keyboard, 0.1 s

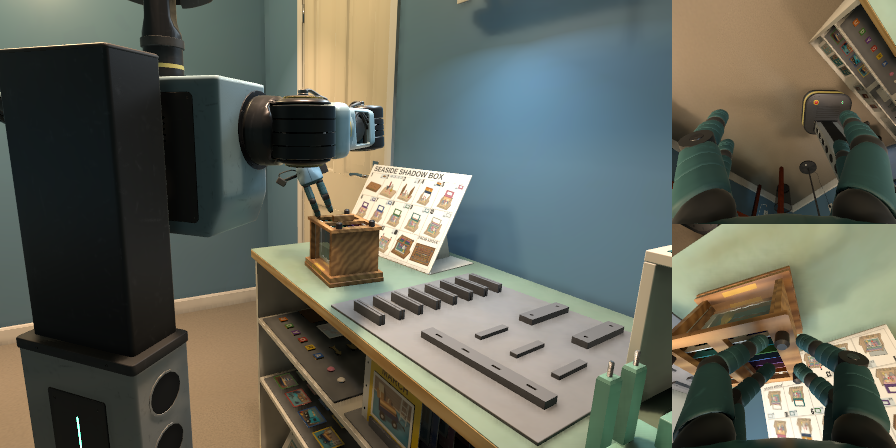R -33 216 1184, 37 93 4, -13 1 99, 28, tips 18 -24 131, 19 20 131, -19 19 131, -19 -18 131. L -560 71 1184, 0 100 0, 94 0 -34, 112, tips 19 66 131, 19 -66 131, -19 -66 131, -19 66 131. Base. Camera 1203, 0 21 98, 100 -2 0

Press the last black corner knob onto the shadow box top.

R> x3
